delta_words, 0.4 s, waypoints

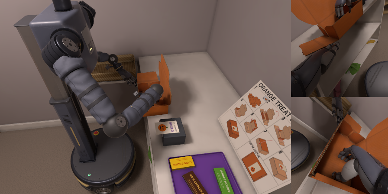R 15 783 784, 1 100 -5, -6 5 100, 52, tips 15 14 125, 21 82 126, 5 80 125, -13 80 121, -28 82 109. L -167 828 1033, -2 97 -23, -92 7 39, 29, tips 55 -104 75, 27 -143 97, 5 -152 104, -17 -144 98, -39 -121 88. Base. Camera 1602, -2 67 74, 100 3 0

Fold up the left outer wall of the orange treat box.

R left 1 down 10 near 6 tipnear 2 close 5t500500500i500490499m499500500r500500500l500500500 L right 14 up 30 away 25 tipaway 4 cw 16 tipright 3 open 1t500500500i500500499m499498497r500500500l500498497 B500500500
